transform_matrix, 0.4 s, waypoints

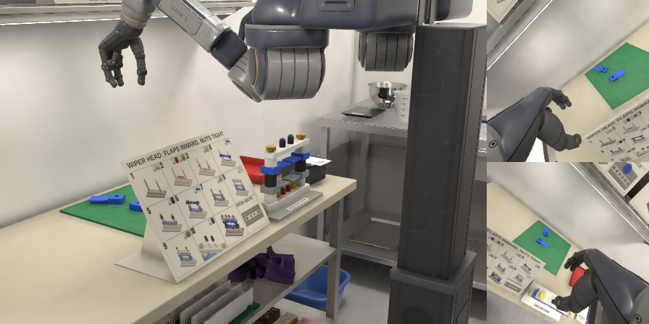R 487 -339 1361, -12 0 -99, 99 1 -12, 60, tips 15 9 124, 24 82 126, 6 85 125, -10 40 67, -21 39 60. L 590 44 1320, -13 0 -99, -99 -1 13, 60, tips 15 -9 124, 24 -82 126, 6 -85 125, -10 -40 66, -22 -39 60. Base. Camera -368 998 1509, 54 -80 -28, -83 -56 0
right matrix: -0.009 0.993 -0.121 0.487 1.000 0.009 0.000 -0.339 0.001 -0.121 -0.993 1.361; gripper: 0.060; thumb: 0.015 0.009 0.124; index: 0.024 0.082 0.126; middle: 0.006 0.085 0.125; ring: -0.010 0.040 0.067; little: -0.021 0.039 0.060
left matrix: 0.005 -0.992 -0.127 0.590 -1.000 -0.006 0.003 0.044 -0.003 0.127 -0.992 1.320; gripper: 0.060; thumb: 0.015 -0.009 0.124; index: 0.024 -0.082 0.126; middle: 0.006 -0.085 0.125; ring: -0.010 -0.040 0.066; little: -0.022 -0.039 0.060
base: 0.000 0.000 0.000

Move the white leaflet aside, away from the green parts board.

right matrix: -0.020 0.977 -0.214 0.527 1.000 0.020 -0.001 -0.295 0.003 -0.214 -0.977 1.291; gripper: 0.043; thumb: 0.015 0.018 0.124; index: 0.024 0.074 0.126; middle: 0.007 0.075 0.125; little: -0.021 0.039 0.059
left matrix: 0.013 -0.977 -0.214 0.588 -1.000 -0.012 -0.002 0.034 -0.001 0.214 -0.977 1.266; gripper: 0.043; thumb: 0.015 -0.018 0.124; index: 0.024 -0.074 0.126; middle: 0.006 -0.074 0.125; little: -0.021 -0.038 0.060
